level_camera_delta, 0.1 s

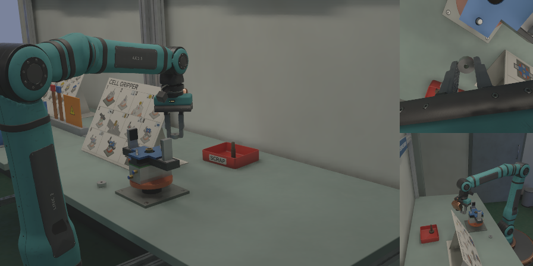R -91 423 1561, 0 100 0, -99 0 11, 27. Camera 584, -1 26 96, 100 4 0

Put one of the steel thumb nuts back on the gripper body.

R492480489500437500474
